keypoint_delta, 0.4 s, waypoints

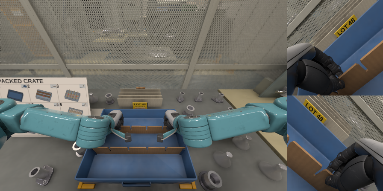R 117 419 249, 0 100 8, -1 -8 100, 0, tips 15 39 124, 24 53 125, 6 53 125. L -116 418 248, 0 100 8, 1 8 -100, 0, tips 15 -41 124, 24 -54 125, 6 -55 125. Base. Head 0 41. Camera 1351, 0 66 75, 100 0 0

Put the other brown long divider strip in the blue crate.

R500500500500500494500500505t500497500i500503500m500503500 L500500500500500494500500505t500503501i500497500m500497500
